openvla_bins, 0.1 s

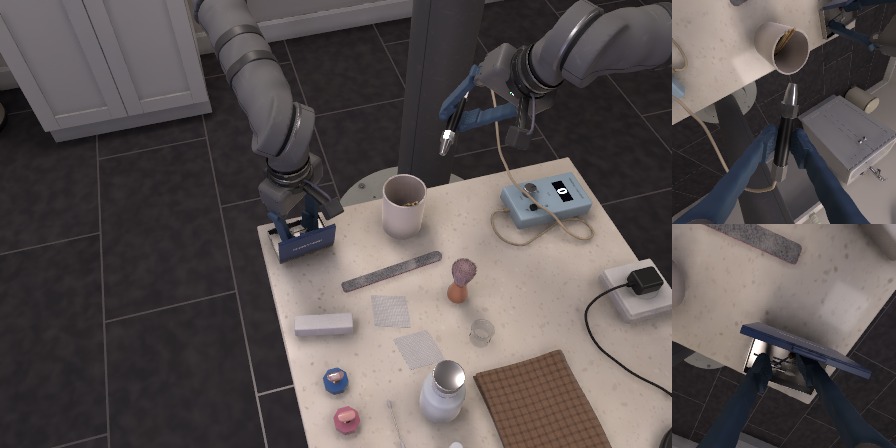R -60 15 1026, 5 57 82, -61 67 -43, 32. L 187 -168 932, -41 17 90, -84 -44 -30, 17. Camera 1611, -2 -60 -80

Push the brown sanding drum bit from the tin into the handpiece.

128 128 128 130 128 126 65 128 128 128 128 128 128 0
